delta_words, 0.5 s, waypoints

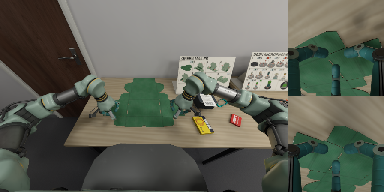R 192 489 332, -16 99 0, -99 -16 1, 34, tips 0 -25 132, 22 13 133, -22 13 133. L -190 506 334, 15 99 0, -99 15 0, 34, tips 0 25 133, 22 -12 132, -21 -12 132. Base. Head 1 45. Camera 1376, 0 71 70, 100 0 0

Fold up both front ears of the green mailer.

R left 7 down 82 away 3 tipaway 0 open 1t500499501i499500500m501500500 L right 3 down 64 away 2 tipaway 0 open 1t500500500i500500500m500500500 B500500500 E500500
